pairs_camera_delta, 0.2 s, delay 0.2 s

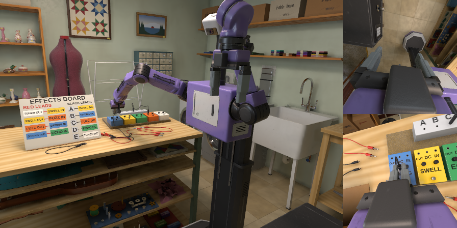R -418 -19 1683, -36 54 76, 87 -10 48, 11. L 158 -55 642, -3 96 26, -51 -24 82, 94. Base. Camera 1413, 3 -96 -26

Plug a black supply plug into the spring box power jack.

R: position x=-21 y=-9 z=+35 rotation rx=+5.8 ry=-0.8 rz=+3.1 grip=-11 | L: position x=+0 y=+0 z=+0 | base forward=+0 left=+0 turn_left=+0.0
